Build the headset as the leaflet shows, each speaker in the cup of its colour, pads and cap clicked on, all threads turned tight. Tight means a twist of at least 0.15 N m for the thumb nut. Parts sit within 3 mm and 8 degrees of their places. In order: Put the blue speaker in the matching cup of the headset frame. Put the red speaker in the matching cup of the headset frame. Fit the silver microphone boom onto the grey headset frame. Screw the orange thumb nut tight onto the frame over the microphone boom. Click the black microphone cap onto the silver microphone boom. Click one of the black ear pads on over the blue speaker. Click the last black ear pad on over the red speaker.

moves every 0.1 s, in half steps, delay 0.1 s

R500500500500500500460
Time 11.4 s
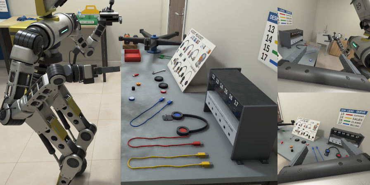C527 R475589477589507544543462418110e372633461 L460568601514507401401500486110e412624652

R507504506500500506460
R517514513498500514460
R528530533498498522480
R536550558498496531500
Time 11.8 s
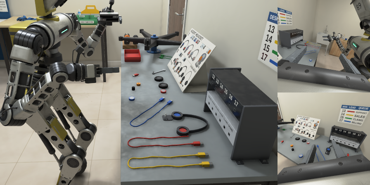C527 R477591479589514544546465418050e374632459 L460568601514507401401500486110e412624652

R537562577497496534500
R533568584494496536500e568506500
R526568586492498537500e575510515
R522566587492498537500e580508524
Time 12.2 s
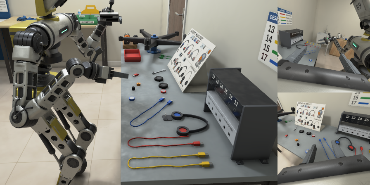C527 R485605496581537546556475421050e386632456 L460568601514507401401500486110e412624653

R517564588492498537500e581508531
R513562587492496537500e582506541
R513560587490496537500
R514562585490496537500
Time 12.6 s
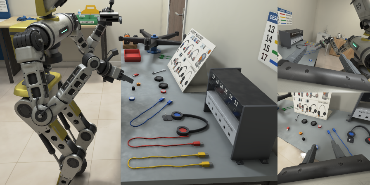C527 R489618515567560544563487423050e404634463 L460568601514507401401500486110e412624653

R512564578490494535500
R510564567489494532500
R507556550491494525500
R505546528495494517500
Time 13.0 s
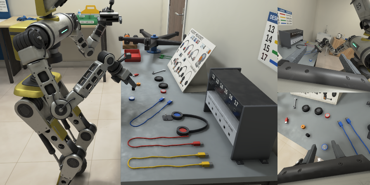C527 R491631529550577541567496426050e418633474 L460568601514507401401500486110e412624653

R501530511497496510500e504502516
hold
hold
R500500500500500500500
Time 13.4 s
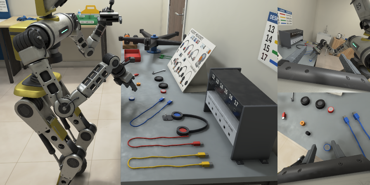C527 R492637533542582539569500428050e420633477 L460568601514507401401500486110e412624653

R500500500
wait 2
R500500500
R503508497
R505516495
R505528495
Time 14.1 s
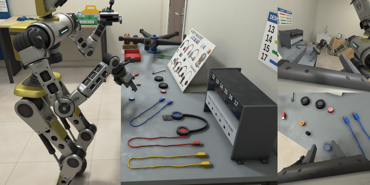C527 R492638533542582539569500428050e420633477 L460568601514507401401500486110e412624653

R505536497
R503538497
R502536499
R500530500
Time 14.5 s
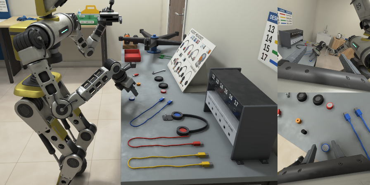C527 R493645532542582540569500428050e417634476 L460568601514507401401500486110e412624653

R500520500
hold
hold
R500500500
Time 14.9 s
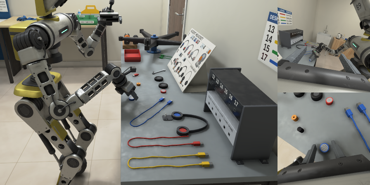C527 R493649532542582539569500428050e415635476 L460568601514507401401500486110e412624653

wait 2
R500500500500500500460
R500500500500500500460
R500500500500500500460
R500500500500500500490
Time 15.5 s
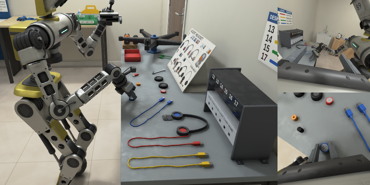C527 R493649532542582539569500428029e415635476 L460568601514507401401500486110e412624653

R502486499500504500490
R508464494500508500490
R524446480500514500500
R547440457500520500500
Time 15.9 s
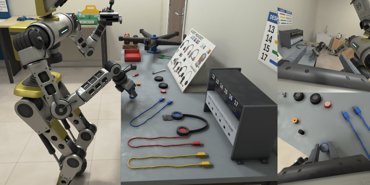C527 R494644531543582538566500425029e416634476 L460568601514507401401500486110e412624653

R569448440500526500500e552466483
R579466431500532500500e550464478
R585484426500536500500e542468485
R587496425500536500500e539464480
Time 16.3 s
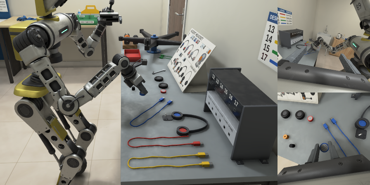C527 R507635520549582530552500414029e427628473 L460568601514507401401500486110e412624653

R588500423500536500500e537460477
R586500422501534498500e538456475
R581504427501534498500e537454477
R576508430500532500500e536452481
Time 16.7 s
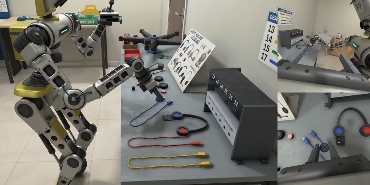C527 R528635502555582515524501403029e435619469 L460568601514507401401500486110e412624652

R559516444498526499500e529460485
R535524464498518499500e513478491
R516524481501512498500
hold
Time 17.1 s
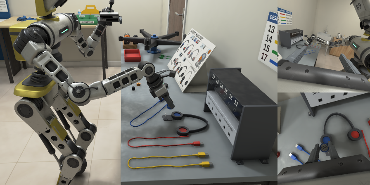C527 R539639491557582504507500400029e441611466 L460567601514507401401500486110e412624653

hold
hold
R499502502
hold
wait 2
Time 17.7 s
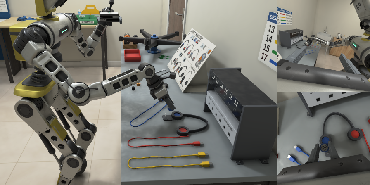C527 R539640491557582504506501400029e441612466 L460568601514507401401500486110e412624652

R511502499
R522506496498500501500
R530510496e520478510
R530512498e519476505
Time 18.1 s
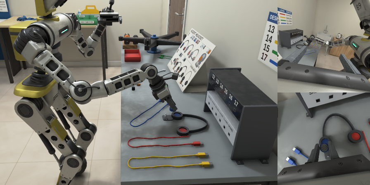C527 R542641491557582503506500400029e443610468 L460568601514507401401500486110e412624652

R523514498e513484506
R515516498
R507516498
R502512499
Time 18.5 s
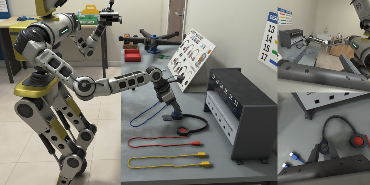C527 R547644490557582503506500400029e446607469 L460568601514507401401500486110e412624653

R500512500
R500512500
R500510500
hold
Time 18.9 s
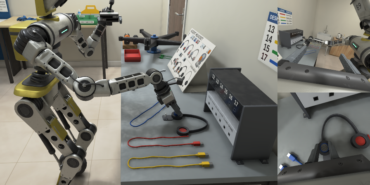C527 R547646490557582503506500400029e446607470 L460568601514507401401500486110e412624653

hold
R500500500500500500521
hold
hold
hold
